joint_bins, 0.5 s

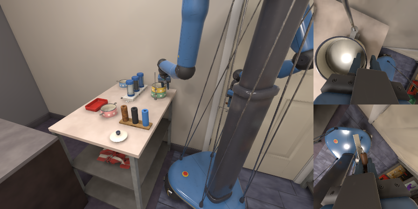R joints -9 -41 108 0 -67 -7, 146 -206 796, 0 0 -100, 26 -96 0, 14. L joints -2 -1 89 13 -73 -30, 486 155 852, 26 -23 -94, -50 -86 7, 30. Torso joints 810. Base. Camera -513 593 1333, 81 -29 -51, -34 -94 -1

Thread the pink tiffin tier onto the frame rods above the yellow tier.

128 128 128 128 128 128 0 128 125 161 127 100 134 81 128 128 128 128
